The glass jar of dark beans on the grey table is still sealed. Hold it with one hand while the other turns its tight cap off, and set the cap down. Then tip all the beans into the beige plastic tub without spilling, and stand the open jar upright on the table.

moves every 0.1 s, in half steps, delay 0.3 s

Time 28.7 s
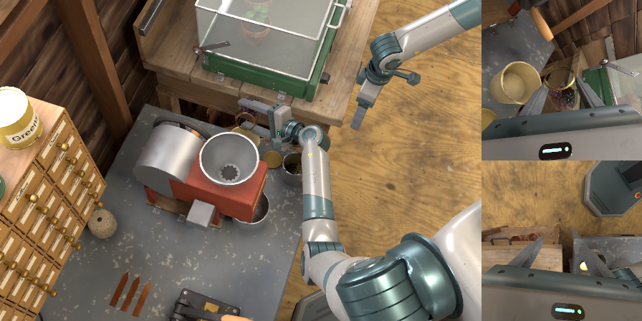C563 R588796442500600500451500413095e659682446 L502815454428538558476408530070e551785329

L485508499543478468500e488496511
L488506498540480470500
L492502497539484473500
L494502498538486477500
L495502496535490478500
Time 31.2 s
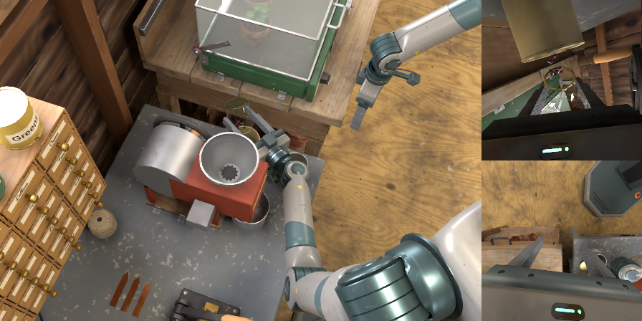C563 R588796442500600500451500413095e659682446 L498811450438503578422486438070e542789315

L499498497
hold
hold
hold
hold
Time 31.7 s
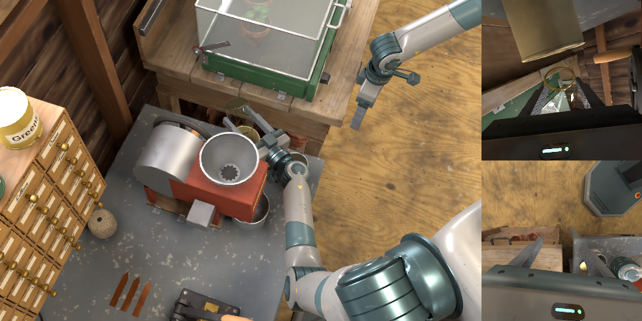C563 R588796442500600500451500413095e659682446 L498811451437503578423486438070e542789315

hold
hold
hold
L500498500487498506500
L501502504474494514500
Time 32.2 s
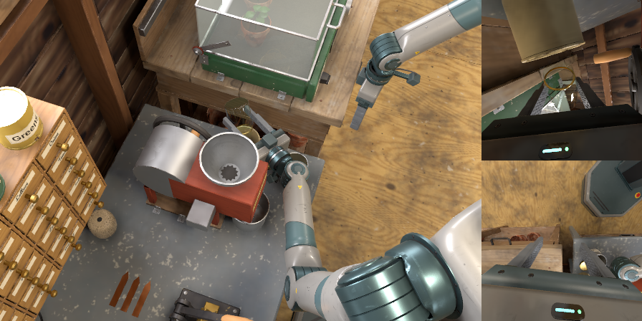C563 R588796442500600500451500413095e659682446 L498811451437503578423486438070e542789315

L504502506456492523500e522494527
L508502507443492529500e516492533
L527496495438496533500e519496517
L559486478436506537500
L589474453450514535500e552514455
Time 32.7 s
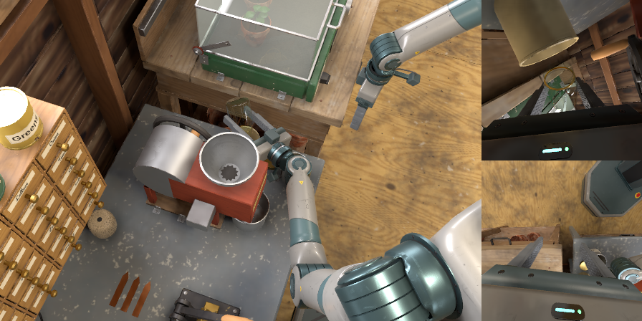C563 R588796442500600500451500413095e659682446 L498812452433512574428463441070e545789318

L604464433468522531500e549520422
L606462416482524528500e534522397
L603464405486526527500
R499498497 L592472394484526533500
L582480387479528537500
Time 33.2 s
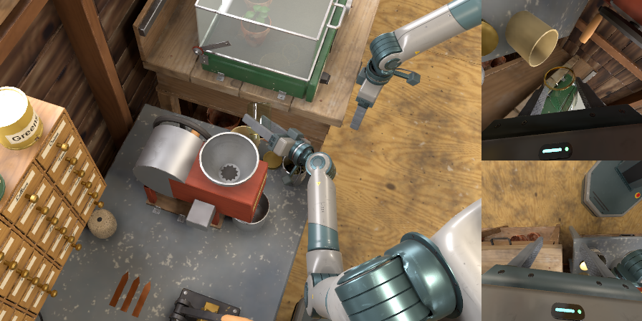C563 R588796441500600500451500413095e659682446 L517807442437522574437430467070e555792306

L570490378474526544500
L560496371469522546500e471494376
L547506366465518551500
L534514361461514552500
L517526360457512555500
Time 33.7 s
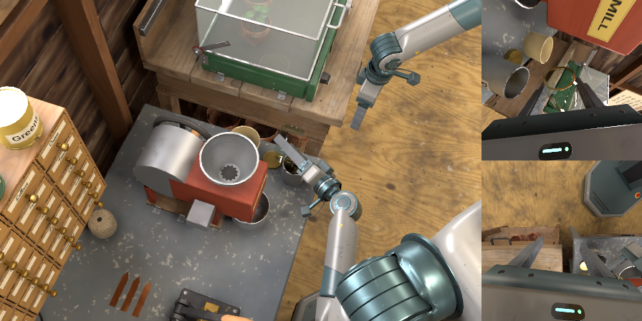C563 R588796441500600500451500413095e659682446 L536804413447520582459409496070e553793278

L503534357454510558500
L490540359449512561500e460464397
L478546363446512564500
L462550372441518566500
L450556383436522569500
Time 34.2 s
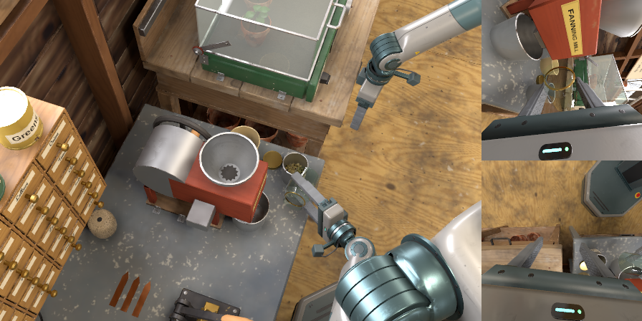C563 R588796441500600500451500413095e659682446 L539810386446526580496404528070e547788252

L438554404429528569500
L430550427428532568500e402464470
L425544453429536564500e392468494
L424542474431538558500
L433540487439536548500
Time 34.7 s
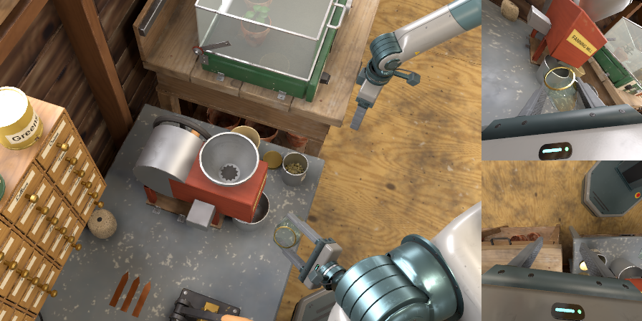C563 R588796441500600500451500413095e659682446 L528821362444536575548441565070e531778236

L444536495451532538500
L461534497465524528500
L475534498477516517500
L488532498487508508500
L496526499494504504500
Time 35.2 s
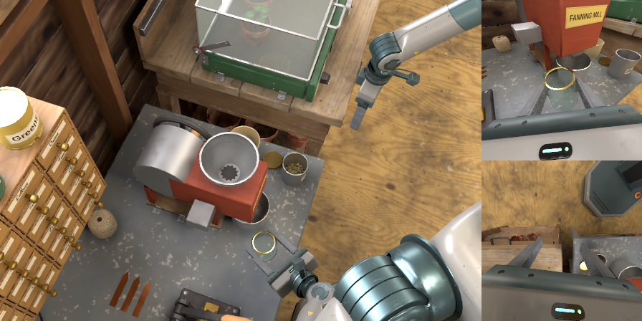C563 R588796441500600500451500413095e659682446 L513832358448549570579495562070e511773239

L500516500
hold
L501500498
hold
hold
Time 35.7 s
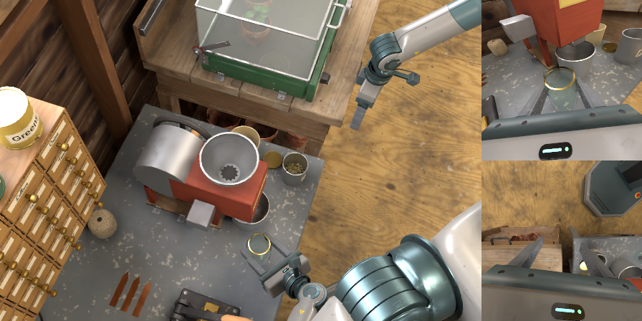C563 R588796441500600500451500413095e659682446 L512836358449550570580500559070e509773241

hold
hold
L503498499
L504498501
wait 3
L501498498500500500524
L501496496
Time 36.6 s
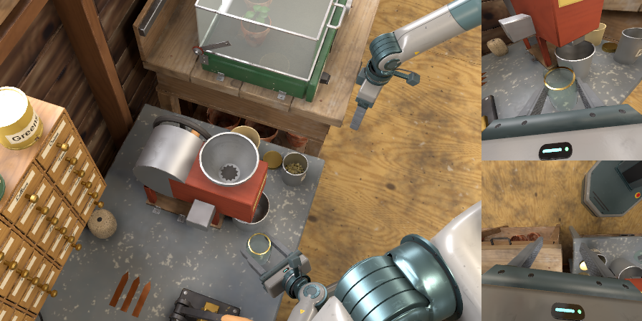C563 R588796441500600500451500413095e659682446 L512836358449550569580500560070e510773241

L509482486
L517466474
L532440458
L541420444
L548404434
L552398431
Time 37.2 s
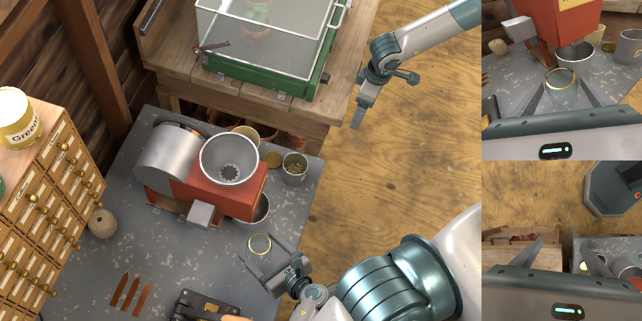C563 R588796441500600500451500413095e659682446 L514833356449551569580500560094e509771238

L548404436
L543418443e513474458
L532436456
L525452466
L515470480
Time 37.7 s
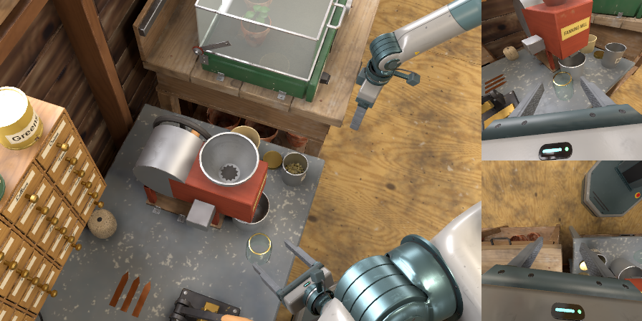C563 R588796441500600500451500413095e659682446 L524812342449551569580500559094e511764226

hold
hold
hold
hold
hold
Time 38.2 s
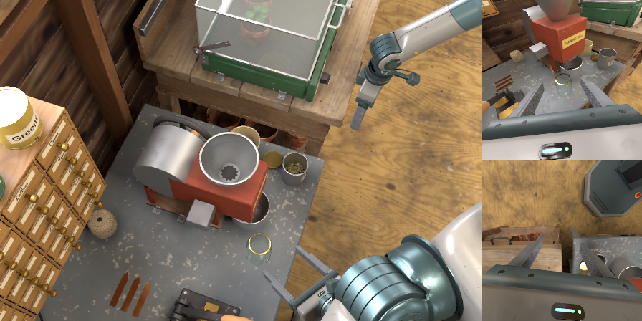C563 R588796441500600500451500413095e659682446 L528804337449551569580500560094e513762222

hold
L503500499
hold
hold
hold
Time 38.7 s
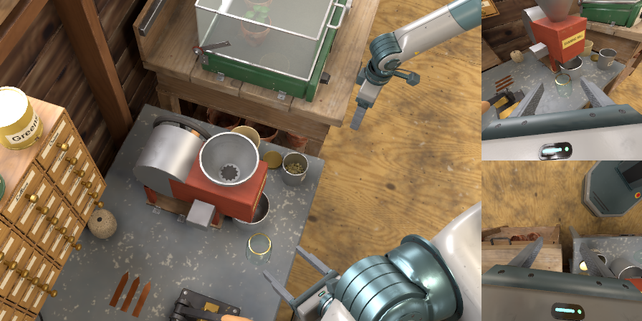C563 R588796441500600500451500413095e659682446 L528805337449550569580500560094e513762222

hold
hold
